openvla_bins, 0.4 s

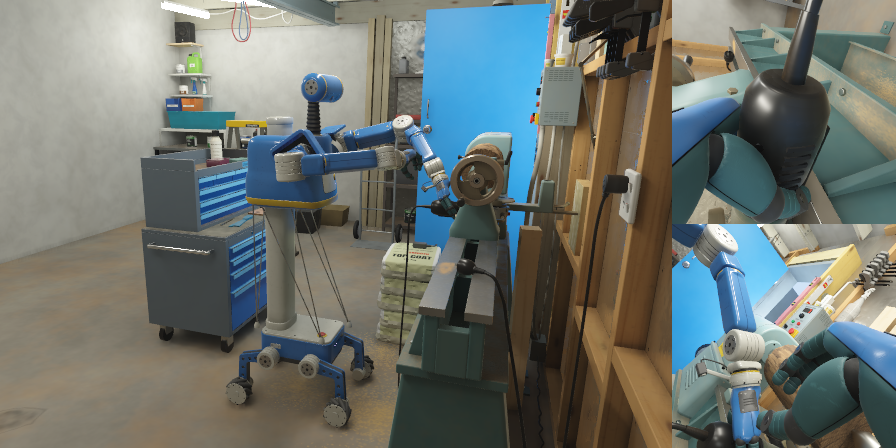R 292 -193 1812, 44 58 69, 47 -80 37, 30, tips 15 24 125, 21 69 125, 4 70 125. L 473 -42 1926, 56 83 0, 32 -22 92, 40, tips 16 -25 123, 20 -83 128, 5 -78 124. Base. Camera 1373, 1 -97 -24

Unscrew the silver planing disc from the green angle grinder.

128 128 128 128 128 128 80 128 128 128 128 128 128 128 128 128 128 128 128 128 128 128 56 128 125 126 128 125 127 128 132 128 128 128 128
